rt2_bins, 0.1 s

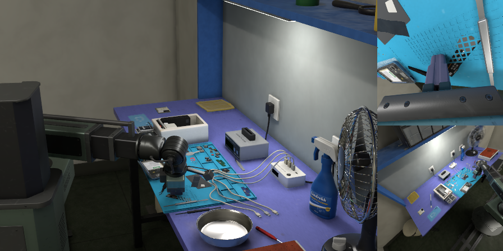R -42 -476 17, 39 -2 -92, -92 4 -39, 0. Camera -1409 -453 762, 93 -4 -36, -5 -100 -1

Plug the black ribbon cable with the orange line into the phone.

0 126 128 128 128 128 135 255
